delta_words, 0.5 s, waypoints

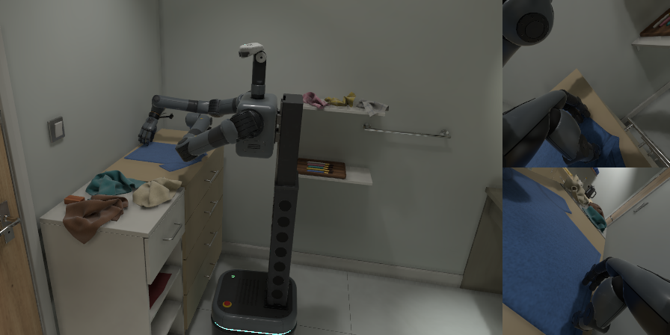R -557 758 2167, -20 98 0, -21 -4 -98, 50, tips 17 14 123, 27 80 125, 6 80 124, -16 80 121. L -237 759 2095, 0 100 2, -21 2 -98, 50, tips 17 -14 124, 27 -80 125, 6 -80 124, -16 -80 121. Base. Camera 1735, 2 38 92, 100 -5 0

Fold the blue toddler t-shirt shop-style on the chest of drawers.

R left 2 down 8 close 1t500500500i500501500m500500500r500500500 L down 8 tipaway 1 open 1t500500500i500499500m500500500r500500500 B500500500
